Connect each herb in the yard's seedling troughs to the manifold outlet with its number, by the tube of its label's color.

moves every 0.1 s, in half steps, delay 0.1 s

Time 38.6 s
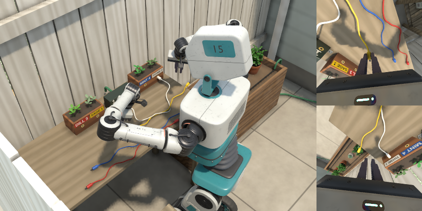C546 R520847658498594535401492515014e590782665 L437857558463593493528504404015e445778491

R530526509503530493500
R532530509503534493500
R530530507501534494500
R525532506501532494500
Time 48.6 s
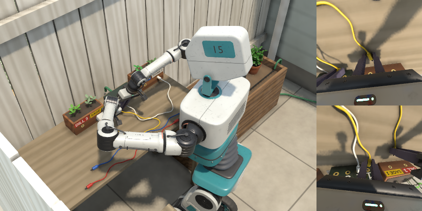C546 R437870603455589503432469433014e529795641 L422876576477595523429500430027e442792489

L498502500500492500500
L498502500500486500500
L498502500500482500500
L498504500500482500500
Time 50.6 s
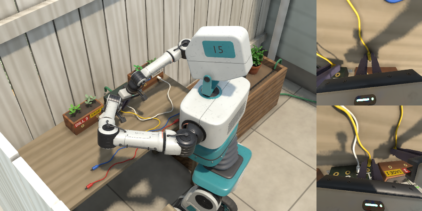C546 R437870603455589503432469433014e529795641 L421877576473594518445500417014e443792492

L495468507507512495500
L493468515511518492500
L488476522510520490500
L488486524511520492500
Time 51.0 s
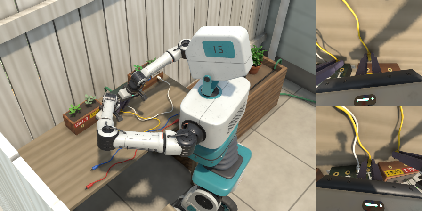C546 R437870603455589503432469433014e529795641 L420871578478594525438506422014e443791488

L490492522509514494500
L491496518506508497500
L494500513502504498500
L495500509500502500500
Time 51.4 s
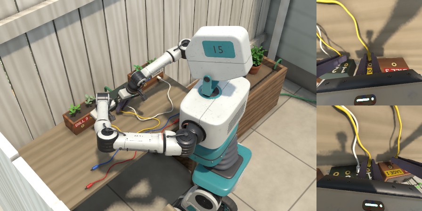C546 R437870603455589503432469433014e529795641 L418869582486594532431514429014e442793488

L499500504
hold
hold
R493500505 L493498505
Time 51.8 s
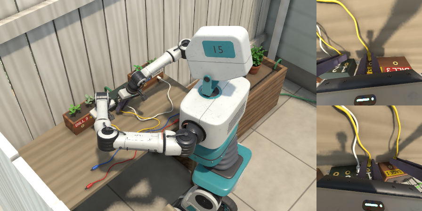C546 R437870603455589503432469433014e529795641 L417870584487594533429514431014e442793490

R488500512 L488496510
R488500512 L488498510
R490500510 L492500510
R491500508502498500500 L492500510
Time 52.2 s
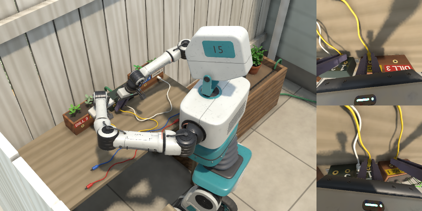C546 R435870605456590503432469433014e529795641 L415869585487594533430514430014e442793492

R492500510 L490500510
R486500515502500502500 L488500512502500502500
R483500517503502504500 L483500517
R484502515 L481500518505498505500
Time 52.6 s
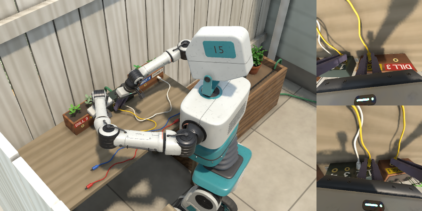C546 R434870606456590504433470432014e528796640 L414869587487594532430514430014e443794494

L483500517505498505500
hold
hold
L490502510505500503500
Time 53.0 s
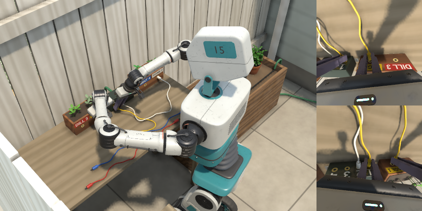C546 R433870607455589505432470433014e528796640 L414869587487594532430514430014e443794494

L499504504502500502500
L502504502
L504502499
L502502498
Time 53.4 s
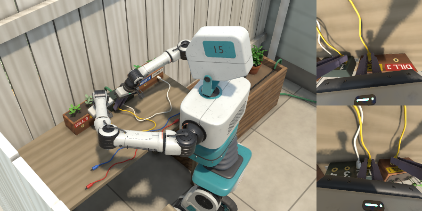C546 R433870607455589505432470433014e528796640 L415869587486594533430514430014e442794493

hold
L492504503
L489502508
L488502514502500500500
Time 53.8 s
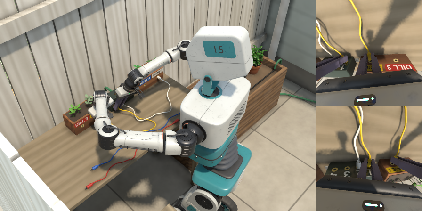C546 R433870607455589504432470433014e528796640 L415869587486593533430514430014e442794493

L483500519503500504500
L481500520
hold
hold
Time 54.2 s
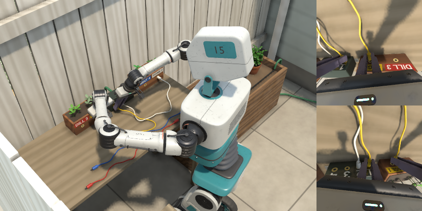C546 R433870607455589505432470433014e528796640 L414869587487594532430513430014e443794494

L491502508502500500500
L500502500499500496500
L504502497
L505504495
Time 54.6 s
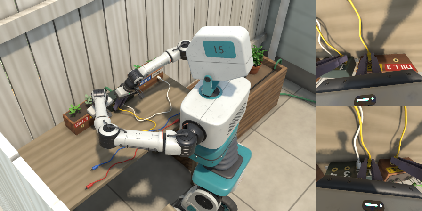C546 R433870607455589505432470433014e528796640 L414869587488594531430514430014e443794494

L500502498
L496502503
L493502507
L490502510
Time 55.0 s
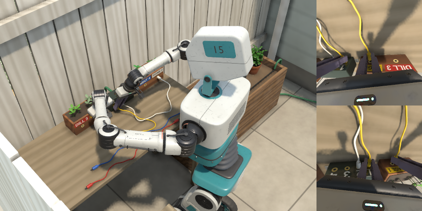C546 R433870607455589504432470433014e528796640 L415869586488594531430514430014e443794494

L486500513
L484500515502500502500
L484498515
L488498512503500504500
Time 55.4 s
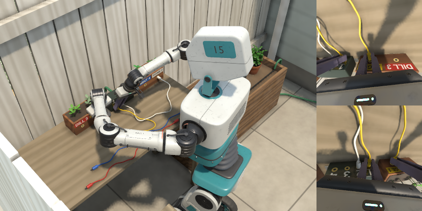C546 R433870607455589505432470433014e528796640 L413870587489595530430514430014e443795496

hold
hold
R481498520503502504500 L481498520507500505500
R474498527503502506500 L474496527507500507500
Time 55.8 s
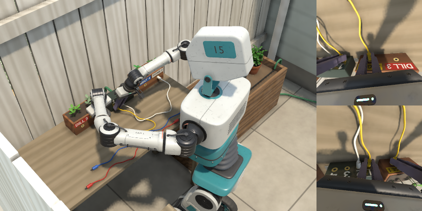C546 R433870607455589505432470433014e528796640 L413870588489595530430514430014e443795497

R469496532505502507500 L469496532508498509500
R469496532505502507500 L465494534510498508500
R467496534 L469494532
R465496534 L467494532
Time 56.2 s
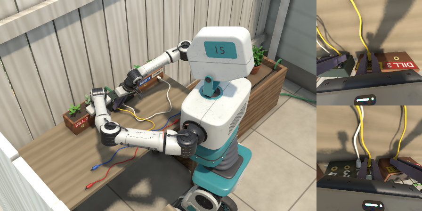C546 R432870608456590505432470433014e527796639 L412870589488595530430513430014e443795499

hold
R467496532 L469496532
R477498522501502506500 L479496520507498505500
R490498510498500502500 L492498510505500503500
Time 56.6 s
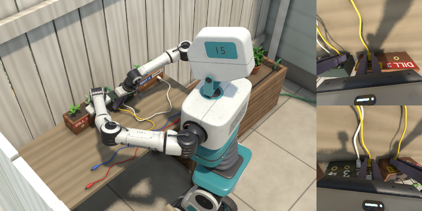C546 R432870608456590505432471433014e527796639 L412870589489595530430513430014e443795499

R496500503 L498500502504500501500e498490486
R502500500498500500500 L504500497
R502500500 L504500497502500502500
R502500500500500500500
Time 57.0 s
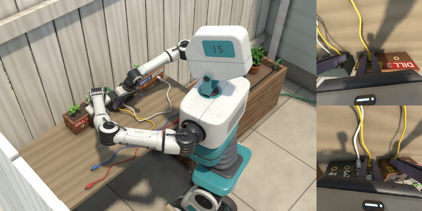C546 R432870608456590504432470433014e528796640 L412870589489595530430514430014e443794497

hold
hold
R502500498500500500512 L504500497500500500512
hold
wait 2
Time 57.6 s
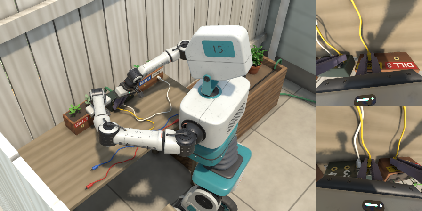C546 R433870608455589504433469433014e528796640 L412870589488594531430514430014e443794497

L502498498
hold
R502492502 L500492498
R508478501 L503478493
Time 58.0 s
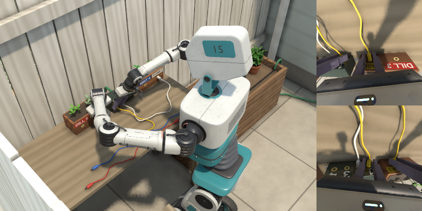C546 R433870607456590504433469433026e528796640 L413869588488594531430514430026e443794496

R518462499500506500500 L506458485500496500500
R530450495502516500500 L505444473500486502500
R541446491504526497500 L504440455503478504500
R551454487504532497500e503450495 L504452440503470506500
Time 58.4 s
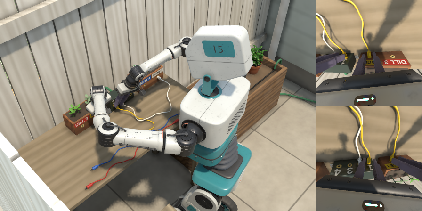C546 R437863607456589506429469437026e530791642 L414861585486594530433514427026e443789492

R556466486504536497500e501456492 L502468429501464506500
R562480485504536497500 L503482424499464506500
R564488483505536495506 L501492423499464506500
R566494481505538495500 L501498421499464506500
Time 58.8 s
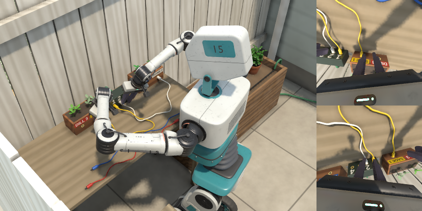C546 R447855605460590518416472453026e531782641 L414854572476593528449512415026e444784478

R565496479505538493500 L500498419497464507506
R566498481505536491500 L500498419497464505500
R564498481505536491500 L499498421497464505500
R564498481505536491500 L499498421495464505500e512492465
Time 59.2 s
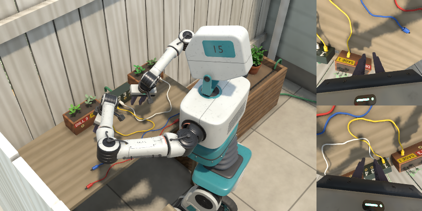C546 R463853600472590533405477480032e528778636 L415853553463591517477509403026e446783466

R564498481502536489500 L501498421494462503500
R566498481502536489500 L501498421494462501500
R566498483502536489500 L500500419494464501500
R564496481500536490500e493492485 L500498419494464501500
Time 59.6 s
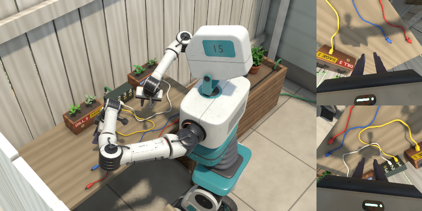C546 R477853596488591540401484506032e524777631 L415852535458591503505506400032e449782458

R564496481498536490500e497478482 L500498419494462501500
R564498481498536490500e500476486 L500498419496462499500
R564498481496536490500 L500498419497464496500
R566498483496536490500 L500498419497464496500
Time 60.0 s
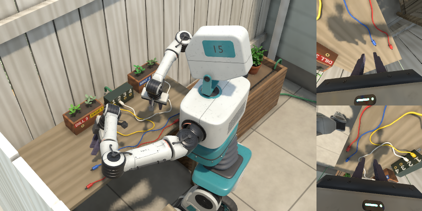C546 R491852592505591541406491533032e523773628 L415852517459590489532503405032e453784451

R566500483497536492500e508478501 L500498419498464498500
R566504481497536492500e510474500 L500502419498464498500
R560510482497534494500e507492507 L502510427498466498500
R548520486497530496500e504508511 L500520439499470496500
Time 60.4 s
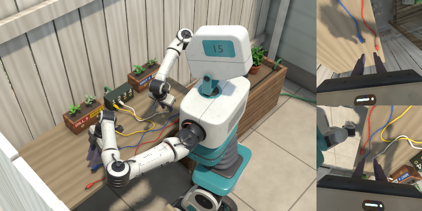C546 R506852588521591535418497557032e525770628 L415852500465591477556501417032e458787442

R533526490497522496500 L499528458500478498500
R517530495497514496500 L500532476500486500500
R506526499 L501526492
R500518500500502500500 L500518500
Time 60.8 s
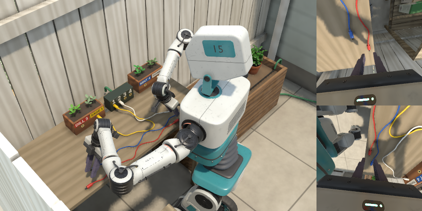C546 R514858585529591529429500570032e525773630 L415857490471591472570500428032e460790438

R500508500 L500510502500500500500
L500504500
R500500500
hold
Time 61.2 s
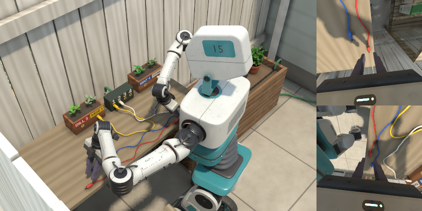C546 R514860585529591529430500571032e524774630 L415860490471591472570500429032e460790439

hold
R500512502498500502500 L498512498502500498500
R501524504495500505500 L495524497503500495500
R503538506493502505500 L493538495505500493500
R503546506493502507500 L491546495507500493500
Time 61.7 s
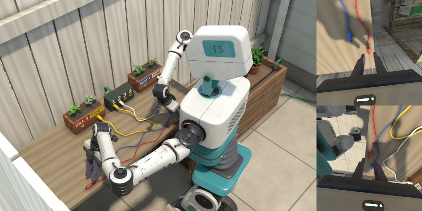C546 R514863586527592527430500571032e525775632 L414863489473592473570500429032e460791438

R503548506493500507500 L491548493507500495500
R503542506495500505500 L493544493506500497500
R503534506 L495536495
R503528506 L495528497
